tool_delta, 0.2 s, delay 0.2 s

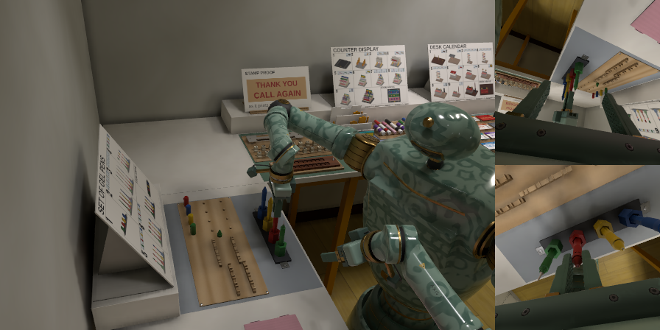R 130 778 995, 0 100 0, -10 0 99, 15. L 266 704 750, -34 71 62, -88 0 -48, 80. Base. Camera 901, 3 53 85, 100 -5 0

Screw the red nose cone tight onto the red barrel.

R500500502500500612496 L500500500 B500500500
